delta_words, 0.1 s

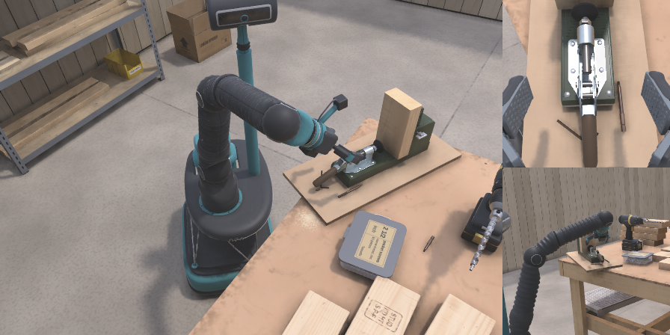R 184 680 737, 68 64 36, 47 0 -88, 96. Camera 805, -5 71 71, 100 7 0

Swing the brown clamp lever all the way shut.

R left 44 down 18 near 24 tipnear 2 tipleft 4
